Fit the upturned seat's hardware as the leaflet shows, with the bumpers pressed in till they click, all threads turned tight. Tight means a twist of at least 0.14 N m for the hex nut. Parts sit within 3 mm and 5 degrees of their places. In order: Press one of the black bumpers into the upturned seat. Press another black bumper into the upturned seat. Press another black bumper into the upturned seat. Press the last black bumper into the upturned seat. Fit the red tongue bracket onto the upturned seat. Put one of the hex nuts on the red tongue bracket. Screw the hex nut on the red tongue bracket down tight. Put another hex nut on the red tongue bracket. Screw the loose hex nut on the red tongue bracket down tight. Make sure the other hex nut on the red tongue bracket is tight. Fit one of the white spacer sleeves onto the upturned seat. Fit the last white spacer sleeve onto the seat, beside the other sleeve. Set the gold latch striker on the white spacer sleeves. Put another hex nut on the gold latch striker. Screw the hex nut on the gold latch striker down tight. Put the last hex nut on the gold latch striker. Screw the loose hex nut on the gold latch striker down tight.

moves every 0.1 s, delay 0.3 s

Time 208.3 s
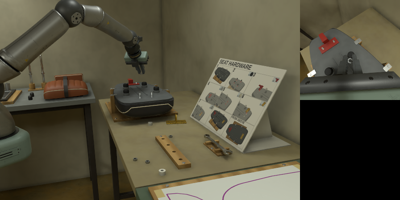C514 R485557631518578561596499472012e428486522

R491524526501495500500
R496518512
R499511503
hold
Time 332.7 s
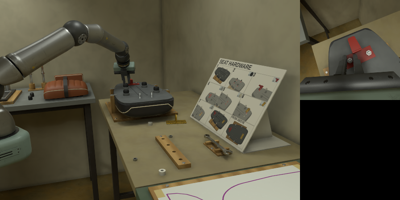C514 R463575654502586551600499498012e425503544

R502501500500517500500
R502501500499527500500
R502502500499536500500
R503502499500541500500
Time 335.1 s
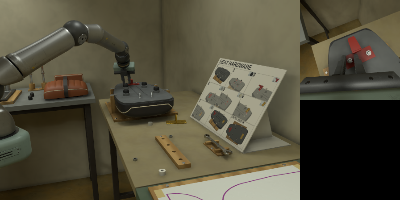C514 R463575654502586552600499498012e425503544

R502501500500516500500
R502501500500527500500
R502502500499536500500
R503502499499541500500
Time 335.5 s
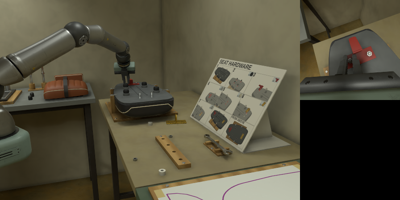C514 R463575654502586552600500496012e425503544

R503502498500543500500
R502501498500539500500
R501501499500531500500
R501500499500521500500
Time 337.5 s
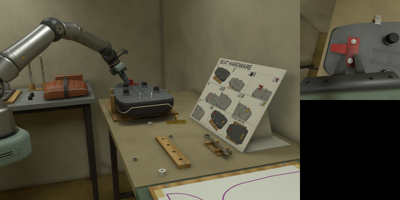C514 R465575653544586526551500414021e396498562

R498501501500459500500
R497500501500457500500
R497499501500460500500
R499499500500468501500
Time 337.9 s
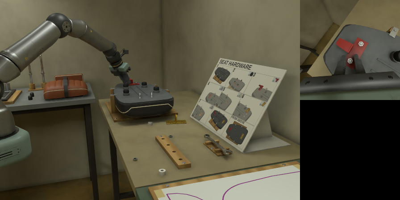C514 R464575653529586543583499445021e406494554

R499500500500479501479
hold
hold
R501500500500500500500
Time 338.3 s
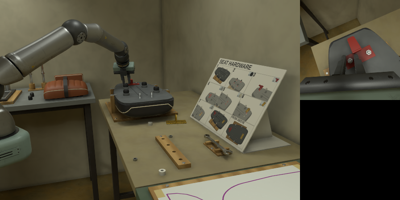C514 R463575654503586551600500495021e423501545

R501500500500506500500e499497498
R502501500500516500500
R502501500500527500500
R502502499500536500500
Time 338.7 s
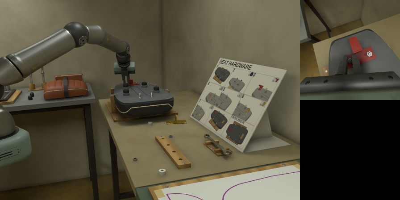C514 R463575654501586551600500498012e425504544

R503502499499541500500
R503502498499542500500
R502501498500539500500
R501500499500532500500
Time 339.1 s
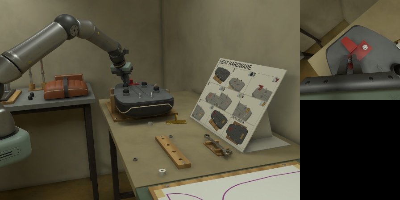C514 R464575654524586546589500454012e416496548

R501500499500521500510
R500500500500509500509
hold
hold
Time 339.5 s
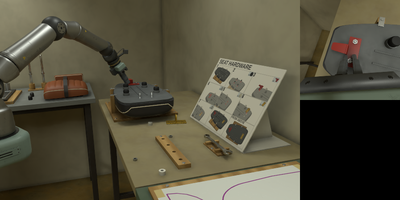C514 R465575653544586527553500415012e399497560

R500501500500494500500
R499501500500484500500
R499500501500473500500
R499500502500463500500
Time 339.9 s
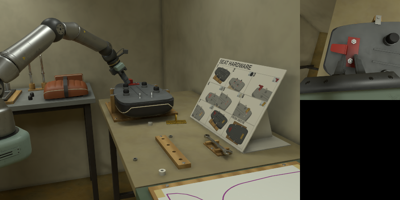C514 R465575653544586526550500414021e397498562

R498501501500458500500
R497500501500457500500
R497499501500461501500
R499499501501468501500
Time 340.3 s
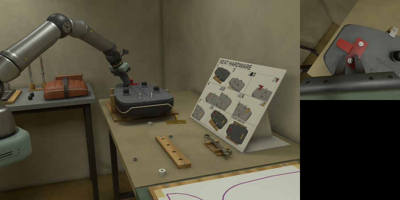C514 R464575653529586542583499445021e406495554

R500500500501479500479
R500500500500491500500
hold
hold
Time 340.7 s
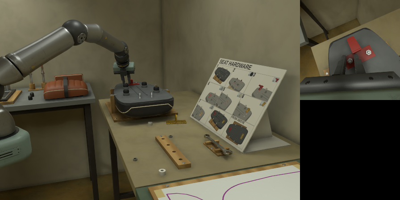C514 R463575654503586551600499495021e423502544

R501500500500505500500
R502500500500516500500
R502501500500527500500
R502501499500536500500
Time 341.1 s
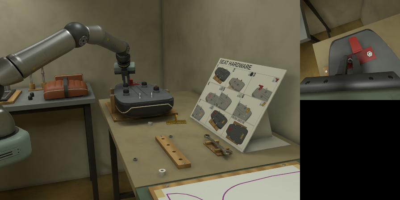C514 R463575654501586551600500498012e425504544

R503501499500541500500
R503501498499543500500
R502500498500539500500
R501500498500532500500
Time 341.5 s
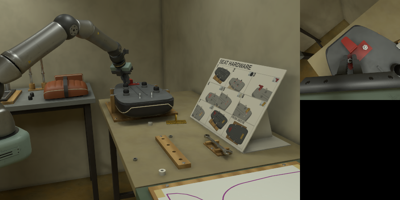C514 R464575654524586546589500455012e415496548

R501500499500521500510
R500500500500509500509
hold
hold
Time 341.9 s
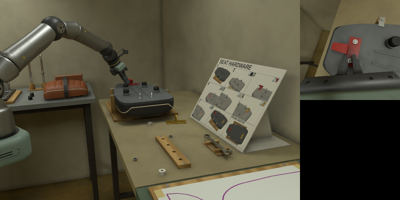C514 R465575653544586527553500415012e398497561

R500500500
hold
R500500500500494500500
R499500501500484500500
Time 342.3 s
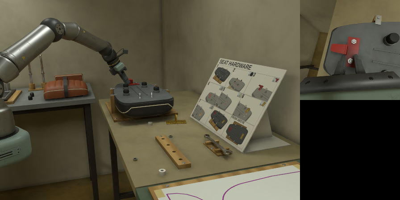C514 R465575653545586525550500413021e396498562

R499501501500473500500
R498501501500464500500
R498500501500459500500e549501470
R497500501500457500500
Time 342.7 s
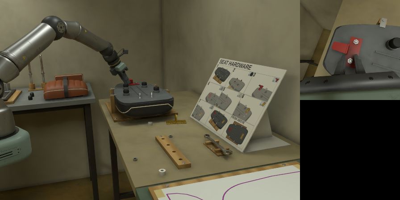C514 R465575653540586533564500423021e399496560

R498499501500460501500
R499499501500468501500
R500500500501479500479
R499500500501490500500
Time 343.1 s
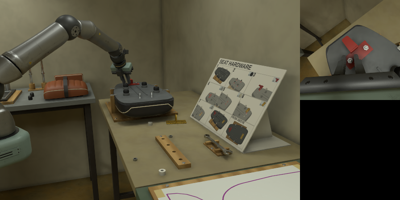C514 R464575654514586549596499474021e417497547

hold
hold
R501500500500506500500
R502500500500515500500
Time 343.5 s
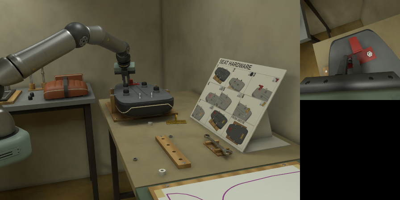C514 R463575654500586552600500500012e426504543

R502501500499525500500
R502501499499533500500
R502501499500538500500
R502501498500539500500
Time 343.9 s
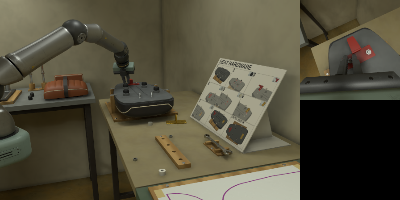C514 R463575654508586551599500484012e424501544

R502500498500536500500
R501500499500529500500
R501500499500519500500
R500500500500508500500
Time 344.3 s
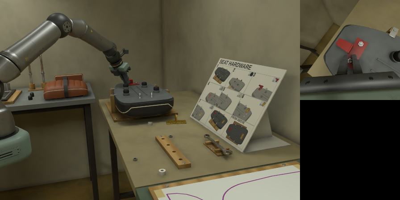C514 R464575653535586539575500434012e407494554

R500500500
hold
hold
R500500500500500500510
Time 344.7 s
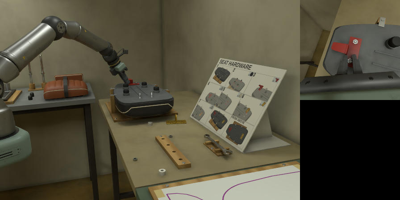C514 R465575653543586530557500418012e398497560

R500500500500500500509
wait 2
R499500500500494500500
R499500501499484500500
R500501501499473500500
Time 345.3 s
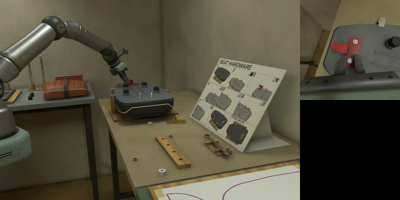C514 R465575653543586530557500418021e398497560

R499502501500464501500
R498500501500458501500
R497500501500457500500
R497500501501461500500
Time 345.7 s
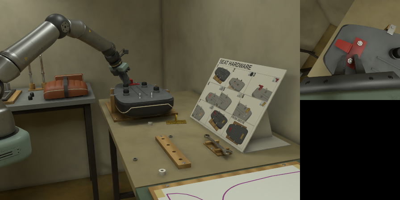C514 R464575654532586540579499439021e404495556

R499500500501468501500
R500500500501479501479
R500500500500491500500
hold
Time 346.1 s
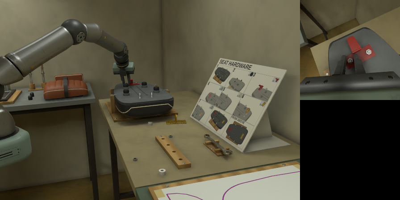C514 R463575654503586551600499495021e423501545

hold
R501499500501504500500
R501499500501511500500
R502500500500519500500
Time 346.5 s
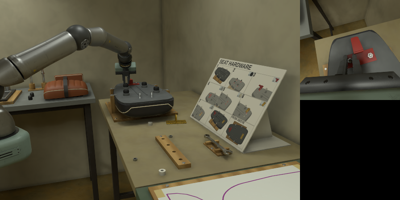C514 R463575654496586551600500509012e427507544

R502500500500525500500
R502500500500525499500
R502500500499521500500
R502500500499518500500
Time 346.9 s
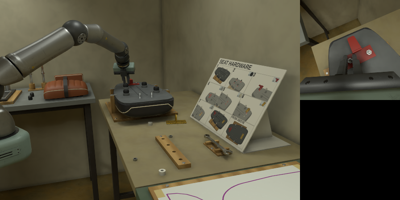C514 R463575654506586551599500487012e424502544

R501500500500518500500
R501500500500518500500
R501500500500518500500
R502500500500519500500
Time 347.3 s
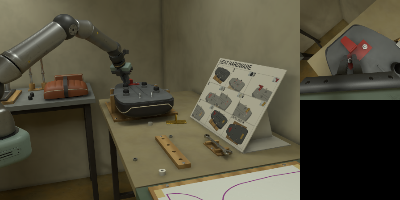C514 R464575654522586546590500457012e414496549

R501500499500519500500e482502512
R501500499500519499500
R501500499500519500500
R501500500500515500500
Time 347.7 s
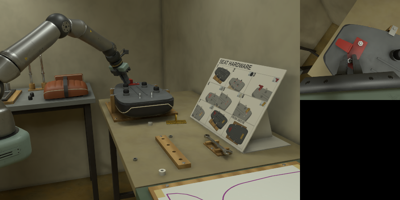C514 R464575653534586538575500434012e405495555

R500500500500508500500
hold
hold
R500500500
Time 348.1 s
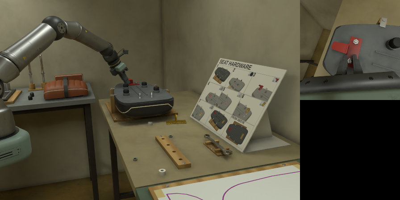C514 R465575653542586530558500419013e399497560

hold
R500500500500501500510
R500500500500501500507
hold
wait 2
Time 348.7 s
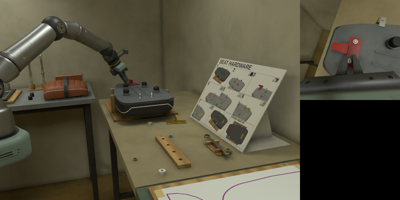C514 R465575653542586529557500418022e399497560

hold
R497490498500497499500
R496480497501493498500
R501478498503485497500
R508484501504477497500
R515492502505472497500
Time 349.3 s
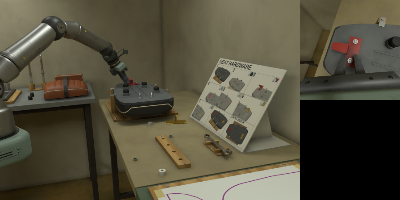C514 R464574653542586530558500419020e398495560

R518498504506469496500
R519504505506469497500
R519507506506473498500
R517510506505483499500
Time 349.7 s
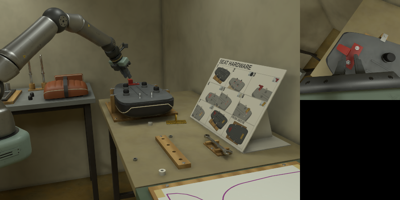C514 R467566653534581547581500441020e407489550

R513513506503493500500
R506509504
hold
R500500500500500500500
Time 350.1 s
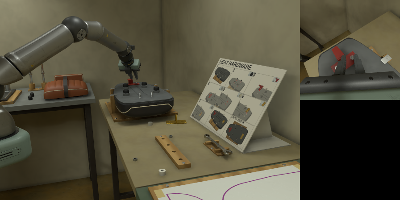C514 R475569655517576563597499475020e426500540

hold
hold
R499503501
R499506502
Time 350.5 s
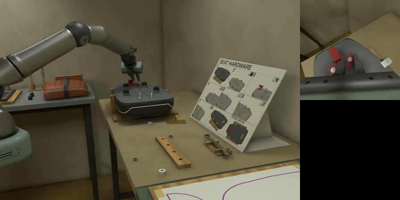C514 R477571656515575564597500477020e428503541

R500506503
R501504503
R501504502
R500504501
